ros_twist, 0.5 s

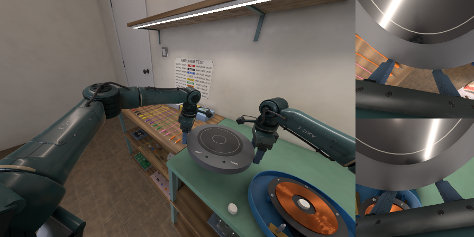R 561 -146 100, -1 -3 -100, 100 -2 -1, 80. L 558 151 107, 0 4 -100, -100 -3 0, 80. Base. Camera 114 32 480, 80 30 -51, 35 -94 0

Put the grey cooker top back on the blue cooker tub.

right_twist: {linear: {x: -0.027, y: -0.002, z: 0.012}, angular: {x: 0.00, y: 0.00, z: 0.00}}
right_gripper: {position: 0.080}
left_twist: {linear: {x: -0.026, y: 0.001, z: 0.011}, angular: {x: 0.00, y: 0.00, z: 0.00}}
left_gripper: {position: 0.080}
cmd_vel: {linear: {x: 0.000, y: 0.000}, angular: {z: 0.000}}
